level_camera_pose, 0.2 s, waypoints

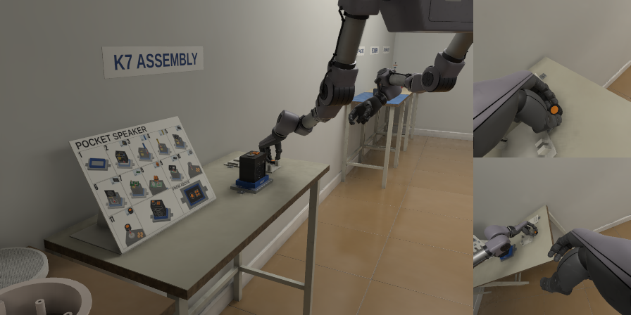R 520 297 1672, -43 41 -80, -66 46 59, 43, tips 15 18 124, 23 76 126, 5 76 125, -11 40 66, -27 37 59. L 157 474 1643, 12 98 13, 72 0 -69, 19, tips 15 -28 124, 22 -63 126, 5 -62 125, -11 -40 62, -27 -38 56. Base. Camera 491, 0 27 96, 100 0 0
R630574668457541420434546559043t500500500i500500500m500500500r500500500l500500500 L539619661512598513572500431019t500500500i500500500m500500500r500500500l500500500 B500500500

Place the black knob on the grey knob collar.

L539615660512598513572500431004t502482495i499512496m500507497r500500497l500500498
